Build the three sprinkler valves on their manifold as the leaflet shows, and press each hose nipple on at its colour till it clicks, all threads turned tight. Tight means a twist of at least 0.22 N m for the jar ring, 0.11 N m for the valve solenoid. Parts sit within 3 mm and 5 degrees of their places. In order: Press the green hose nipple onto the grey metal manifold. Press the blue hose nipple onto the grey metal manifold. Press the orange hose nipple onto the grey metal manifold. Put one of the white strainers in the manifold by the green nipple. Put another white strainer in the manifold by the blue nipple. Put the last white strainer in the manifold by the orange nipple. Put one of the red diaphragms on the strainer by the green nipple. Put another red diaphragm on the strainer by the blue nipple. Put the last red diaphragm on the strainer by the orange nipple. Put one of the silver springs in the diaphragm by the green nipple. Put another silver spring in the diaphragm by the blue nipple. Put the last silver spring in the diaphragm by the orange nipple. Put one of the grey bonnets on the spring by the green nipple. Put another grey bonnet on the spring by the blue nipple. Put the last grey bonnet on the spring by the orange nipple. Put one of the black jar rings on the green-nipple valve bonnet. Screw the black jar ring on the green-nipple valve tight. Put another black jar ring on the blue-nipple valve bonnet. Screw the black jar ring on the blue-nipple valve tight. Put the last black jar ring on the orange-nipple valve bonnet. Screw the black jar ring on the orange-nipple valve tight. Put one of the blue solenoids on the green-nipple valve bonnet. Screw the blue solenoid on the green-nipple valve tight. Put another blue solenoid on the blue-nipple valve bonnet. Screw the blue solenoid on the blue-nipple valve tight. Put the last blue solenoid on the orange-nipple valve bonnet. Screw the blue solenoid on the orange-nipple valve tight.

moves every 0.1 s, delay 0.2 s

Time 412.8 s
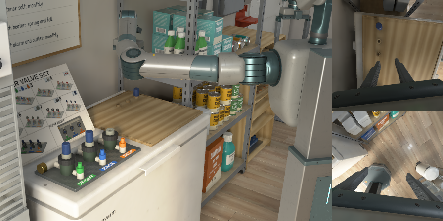C523 R650636767500600500598500522128e732590762 L464672739500600499595499469048e475629656

L511507553501478501500e516504554
L510514546500478501500e516504546
L508524538501482501500e514509537
L506533530
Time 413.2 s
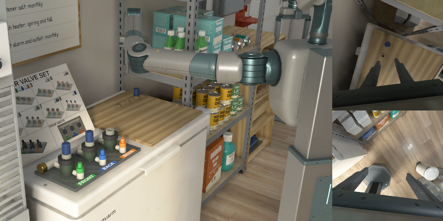C523 R650636767500600500598500522128e732590762 L469675762500600499600500500048e482630681

L505536521
L503533510
L502522504500500500500
L501511500
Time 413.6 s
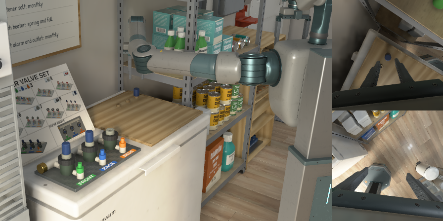C523 R650636767500600500598500522128e732590762 L471687771500600500600500509048e486635688

hold
hold
hold
L502508498
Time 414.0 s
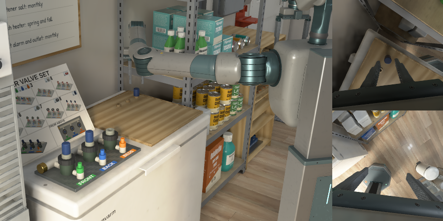C523 R650636767500600500598500522128e732590762 L471690771500600500600500509048e486637688

L502519497
L502527497
L501527498
L501523499
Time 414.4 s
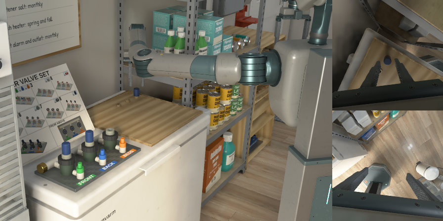C523 R650636767500600500598500522128e732590762 L471696770500600500600500509048e486639687

L501516499
L501508499
hold
hold
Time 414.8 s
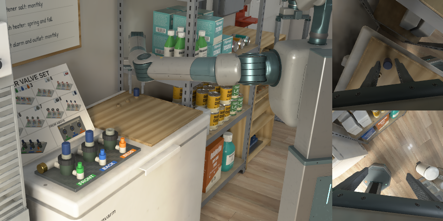C523 R650636767500600500598500522128e732590762 L471703770500600500600500509048e486642687

L502498499500500500475
hold
hold
hold
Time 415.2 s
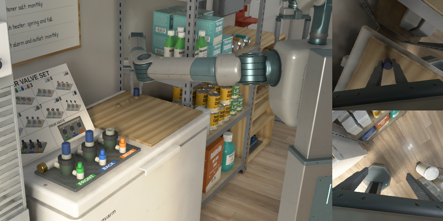C523 R650636767500600500598500522128e732590762 L471704770500600500600500509027e486643686

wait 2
L501486499
L501472498
L500455494
L500448488500499500500e496478495
L499452478500494500500e492479485
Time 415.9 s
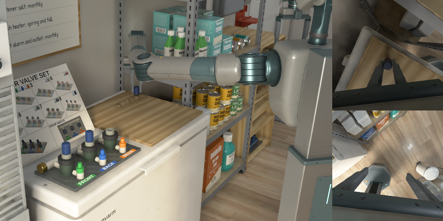C523 R650636767500600500598500522128e732590762 L471698770500600500600500509027e485640686

L498462469500488500500
L497476458500483500500
L496485451500480500500
L496493445500478499500
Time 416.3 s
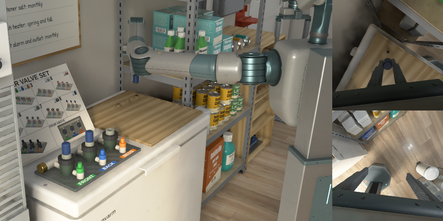C523 R650636767500600500598500522128e732590762 L470682762500600500598500518027e481634677

L496496441500478499500
L496498439499478499500
L496498438499477500500
L496499439499477500500
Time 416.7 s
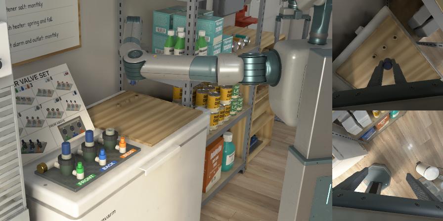C523 R650636767500600500598500522128e732590762 L467680742499600501590500544027e476632656

L495499439500477499500
L495499439500478499500
L495498438500478499500
L496498438500478500500
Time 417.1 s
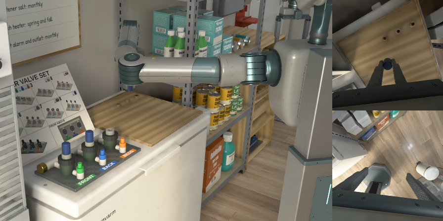C523 R650636767500600500598500522128e732590762 L465680723499600500576501565027e474629639

L496498439500477500500
L495498439500477500500e516480446
L495498439500477499500e518482450
L495499439500478499500e521482451
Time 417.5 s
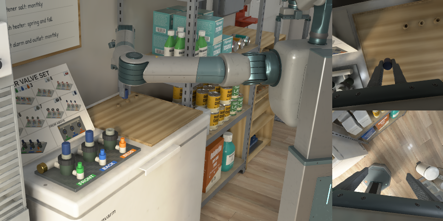C523 R650636767500600500598500522128e732590762 L461680697499600500551500586027e479619611

L495499439500478500500e524482451
L496499439499478500500
L496498439500478500500
L495498439500477500500
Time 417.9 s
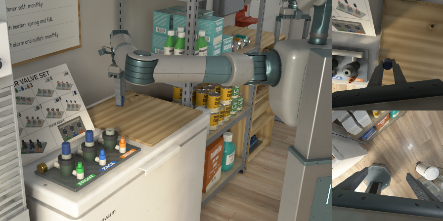C523 R650636767500600500598500522128e732590763 L458680675500600500524500597027e487612592

L495498439500477500500e529488462
L495498440499478500500
L496498443499480500500
L497498453500483500500
